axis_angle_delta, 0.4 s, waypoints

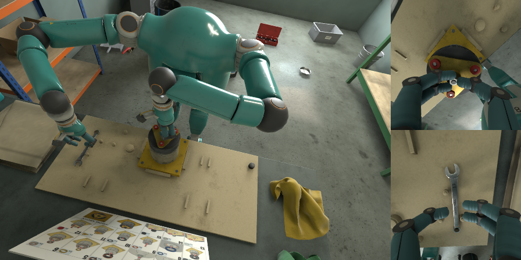R 460 -302 54, 0 1 -100, 1 -100 -1, 22, tips 0 -20 130, 12 19 131, -12 19 131. L 388 4 174, -1 0 -100, -76 -65 0, 4, tips 0 10 130, 12 -8 131, -12 -14 131. Base. Camera 774 139 766, -59 -4 -81, -23 97 12

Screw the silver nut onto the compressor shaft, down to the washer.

right position: 0.0 0.0 0.0; gripper: 2.3; thumb: 0.0 -0.1 0.0; index: 0.0 0.0 0.0; middle: 0.0 0.0 0.0
left position: 0.0 0.2 -0.1; rotation: -0.01 0.00 -1.00 38.8; gripper: 0.0; thumb: 0.0 -0.2 -0.3; index: 0.0 0.3 -0.3; middle: 0.0 0.4 -0.1
base: 0.0 0.0 0.0
